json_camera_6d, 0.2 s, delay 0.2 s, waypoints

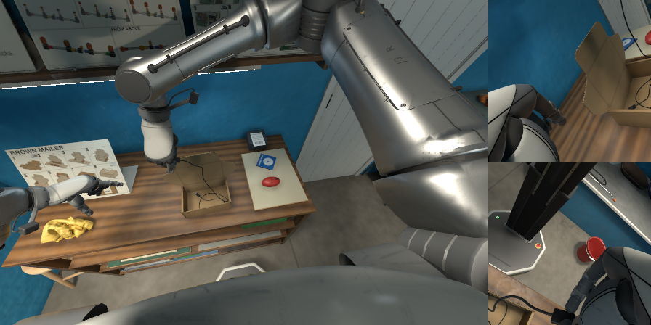R -213 -9 494, -17 31 94, 1 95 -31, 3, tips 18 38 122, 19 64 123, 7 49 68, -11 47 60. L -486 125 571, 7 51 86, -50 76 -41, 73, tips 9 10 133, 16 -112 134, 6 -47 80, -11 -43 71. Base. Head -10 52. Camera 1621, 0 -61 -79
{"right": {"position": [-0.213, -0.009, 0.494], "rotation": [0.985, 0.043, 0.169, 0.011, 0.951, -0.308], "gripper": 0.003, "thumb": [0.018, 0.038, 0.122], "index": [0.019, 0.064, 0.123], "middle": [0.007, 0.049, 0.068], "ring": [-0.011, 0.047, 0.060]}, "left": {"position": [-0.486, 0.125, 0.571], "rotation": [0.865, 0.399, -0.304, -0.497, 0.763, -0.413], "gripper": 0.073, "thumb": [0.009, 0.010, 0.133], "index": [0.016, -0.112, 0.134], "middle": [0.006, -0.047, 0.080], "ring": [-0.011, -0.043, 0.071]}, "base": [0.000, 0.000, 0.000], "head": [-0.171, 0.909]}

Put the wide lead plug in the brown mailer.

{"right": {"position": [-0.214, -0.008, 0.493], "rotation": [0.985, 0.044, 0.169, 0.010, 0.952, -0.307], "gripper": 0.000, "thumb": [0.020, 0.045, 0.119], "index": [0.019, 0.057, 0.121], "middle": [0.007, 0.048, 0.068], "ring": [-0.011, 0.047, 0.060]}, "left": {"position": [-0.486, 0.125, 0.571], "rotation": [0.866, 0.401, -0.299, -0.497, 0.763, -0.414], "gripper": 0.072, "thumb": [0.009, 0.010, 0.133], "index": [0.016, -0.112, 0.135], "middle": [0.006, -0.047, 0.080], "ring": [-0.011, -0.043, 0.071]}, "base": [0.000, 0.000, 0.000], "head": [-0.171, 0.909]}
